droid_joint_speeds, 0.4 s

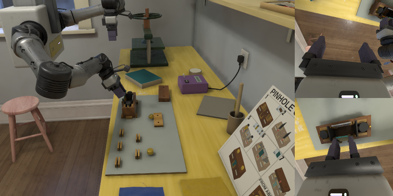R joints 72 62 -94 136 40 -78 84, 429 -251 103, 49 -3 -87, -6 -100 0, 27. L joints 99 17 -79 111 103 -99 97, 395 -10 322, 0 0 -100, 0 -100 0, 94. Torso joints 293. Base. Camera 507 -1302 607, 4 89 -46, 100 -6 -3

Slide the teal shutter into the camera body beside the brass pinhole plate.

[0.00, 0.01, 0.00, 0.01, 0.00, 0.00, 0.00, 1.00, 0.00, 0.00, 0.00, 0.00, 0.00, 0.00, 0.00, 0.00, 0.000, 0.000, 0.000, 0.000]
